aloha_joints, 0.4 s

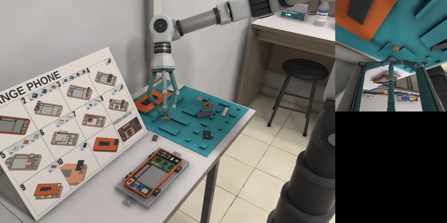R joints 65 32 -87 67 -71 75 19, 499 -24 47, -34 44 -83, -94 -21 28, 6, tips 0 -11 199, 7 7 198, -6 4 198. Torso joints 436. Base. Camera 50 680 626, 43 -70 -56, -84 -54 3
[1.127, 0.552, -1.524, 1.162, -1.245, 1.307, 0.326, 0.03, 0.000, -0.011, 0.199, 0.007, 0.007, 0.198, -0.006, 0.004, 0.198, 0.436, 0.000, 0.000, 0.000]

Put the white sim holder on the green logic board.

[1.219, 0.521, -1.628, 1.387, -1.383, 1.207, 0.767, 0.01, 0.000, -0.008, 0.198, 0.006, 0.003, 0.197, -0.006, 0.004, 0.198, 0.436, 0.000, 0.000, 0.000]
